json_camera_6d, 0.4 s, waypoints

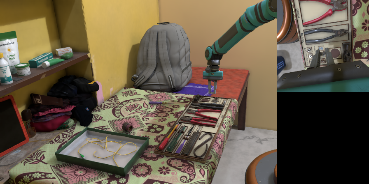R 435 -2 1674, -1 99 14, -94 -6 35, 18. Base. Camera 725, -8 -93 -36
{"arm": {"position": [0.435, -0.002, 1.674], "rotation": [-0.351, 0.130, -0.927, -0.936, -0.055, 0.347], "gripper": 0.018}, "base": [0.000, 0.000, 0.000]}

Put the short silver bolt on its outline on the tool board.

{"arm": {"position": [0.448, 0.043, 1.685], "rotation": [-0.440, 0.123, -0.890, -0.898, -0.090, 0.431], "gripper": 0.015}, "base": [0.000, 0.000, 0.000]}
